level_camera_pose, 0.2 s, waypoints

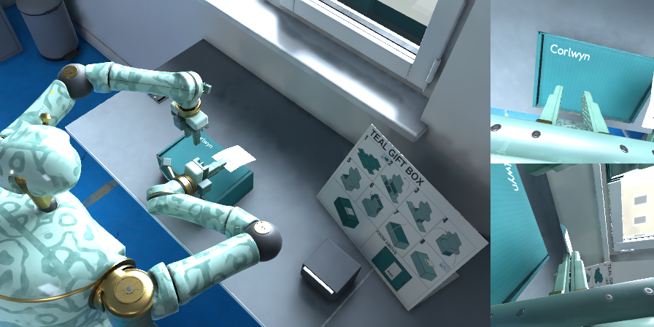R -72 1071 740, 69 23 69, 16 -97 16, 0. L -162 1087 850, -1 100 -1, 70 0 -72, 30. Base. Camera 1261, 0 82 57, 100 0 0
R482768435569523569516403516000 L460772463499600499570500428030 B500500500

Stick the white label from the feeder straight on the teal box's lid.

R470771439570519569513402514000
